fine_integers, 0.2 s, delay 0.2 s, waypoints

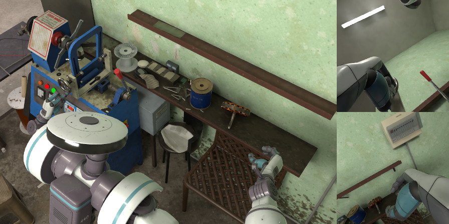R 611 -388 328, 44 74 -50, 87 -49 4, 45, tips 22 25 153, 30 91 155, 6 91 154. L 425 644 165, 97 -14 20, 22 15 -96, 0, tips 29 -54 100, 25 -66 156, 9 -54 93. Camera -345 -656 1699, 50 40 -77, 61 -79 0
61066,-38839,32764,-20395,-12237,-12061,4509,2165,2546,15304,2992,9093,15461,587,9097,15403,42527,64389,16470,-8674,12147,-12651,0,2935,-5450,9977,2471,-6620,15552,854,-5445,9255

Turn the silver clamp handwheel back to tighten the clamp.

61249,-38605,32764,-20361,-12315,-11975,4507,2189,2701,15284,2995,9128,15466,582,9160,15415,43331,70865,17938,-8839,12290,-12615,0,2981,-5520,10078,2420,-6590,15557,857,-5444,9246
